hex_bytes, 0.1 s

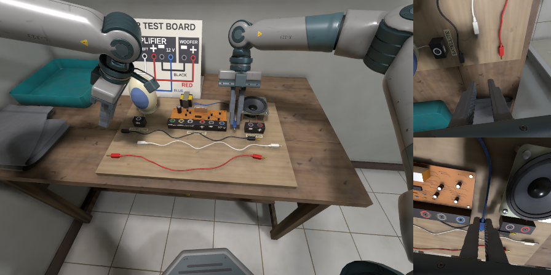R 99 431 442, -3 91 -41, 100 1 -6, 11. L -296 360 376, -51 86 2, -4 0 -100, 24. Camera 1290, 0 76 65, 100 0 0

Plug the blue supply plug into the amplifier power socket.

7F17EB7DC7E78B1784FF580D8017F7800800800CF0
